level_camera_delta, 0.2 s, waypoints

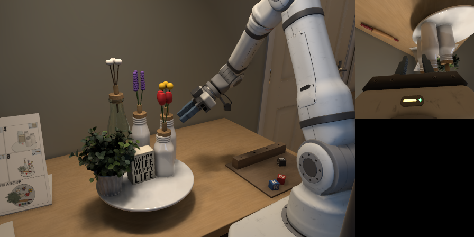R 15 360 935, -76 64 -13, 20 4 -98, 38. Base. Camera 591, 0 37 93, 100 0 0

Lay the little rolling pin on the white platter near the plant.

R474522542504492496500 B500500500
